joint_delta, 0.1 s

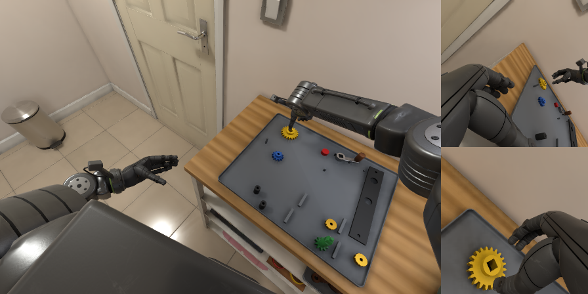R joints 88 2 -117 55 64 -57 85, 668 -13 76, -1 1 -100, 97 -24 -1, 46, tips 12 10 105, 20 68 105, 6 69 105, -8 33 55, -18 33 50. L joints -44 13 37 128 103 -59 30, 299 265 126, 29 -96 -3, -89 -29 36, 81, tips 13 10 103, 18 -89 104, 3 -90 105, -11 -90 102, -24 -88 86. Torso joints 777. Base. Camera 120 31 588, 53 24 -81, 41 -91 0

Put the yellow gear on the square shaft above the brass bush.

R470482496453485517497501t500499500i500499500m499500500r500500500l500500499 L500500500500501499499500 B500500500
